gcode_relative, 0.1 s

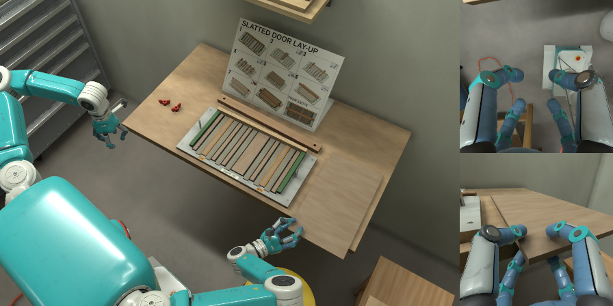R 555 -352 801, 95 -31 1, -22 -69 -69, 36, tips 0 -25 123, 25 0 123, 0 24 123, -24 0 123. L 358 292 934, 1 0 -100, 71 -70 1, 44, tips 0 29 123, 29 0 123, 0 -29 123, -29 0 123. Base. Camera 64 -539 2005, 40 38 -84, 66 -75 -3

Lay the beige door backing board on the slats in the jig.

T1 G91 G1 X-0.1 Y0.1 Z0.5 A0.0 B0.0 C0.0 S26.0
T1 M100 (thumb) 0.0 1.5 0.0
T1 M100 (index) -1.5 0.0 0.0
T1 M100 (middle) 0.0 -1.2 0.0
T1 M100 (ring) 1.5 0.0 0.0
